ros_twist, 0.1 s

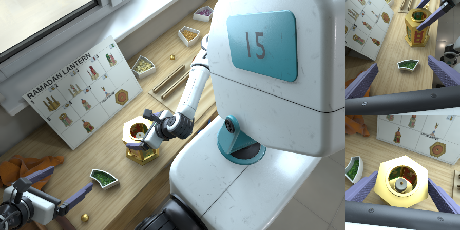R 401 52 152, 61 20 -76, 30 -95 0, 119. L 384 330 243, 28 -61 -74, -91 -41 0, 128. Base. Camera 18 248 978, 37 -35 -86, -69 -72 0

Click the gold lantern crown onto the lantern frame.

right_twist: {linear: {x: 0.001, y: 0.001, z: -0.017}, angular: {x: 0.00, y: 0.00, z: 0.00}}
right_gripper: {position: 0.109}
left_twist: {linear: {x: 0.000, y: 0.000, z: 0.000}, angular: {x: 0.00, y: 0.00, z: 0.00}}
left_gripper: {position: 0.128}
cmd_vel: {linear: {x: 0.000, y: 0.000}, angular: {z: 0.00}}
